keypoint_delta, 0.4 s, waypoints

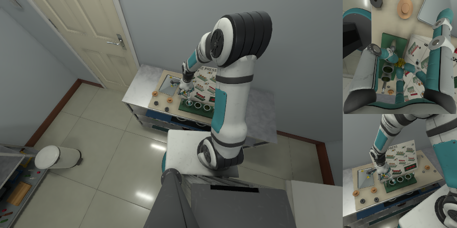R 102 743 510, -1 100 1, 82 0 57, 22, tips 0 -19 132, 104 -34 137, 11 15 132, -12 16 132, -106 -35 135. Base. Camera 919, 0 92 40, 100 0 0

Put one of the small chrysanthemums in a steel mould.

R542527461506500500496500497t500499500i504499496m500500500r500500500l497499498 B500500500
